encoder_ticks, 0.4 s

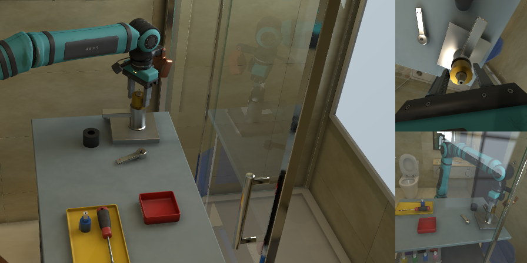R joints -38 9 88 0 83 -10, 604 420 976, 0 0 -100, -74 68 0, 56. Base. Camera 644 -1308 2104, 7 81 -58, 99 -2 11
1618,2146,3049,2047,2996,1939,56,0,0,2048

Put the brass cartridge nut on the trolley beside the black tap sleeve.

1618,2146,3050,2048,2995,2605,56,0,0,2048
